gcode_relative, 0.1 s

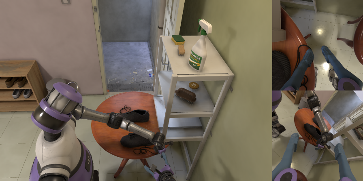R 535 -112 358, -16 89 -43, 87 33 36, 100. L 653 117 32, 19 6 -98, 32 -95 0, 24. Camera 347 -615 1322, 11 74 -66, 99 -14 2

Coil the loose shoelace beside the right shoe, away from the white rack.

T2 G91 G1 X-5.4 Y3.3 Z2.7 A0.1 B1.5 C-6.1 S24.0
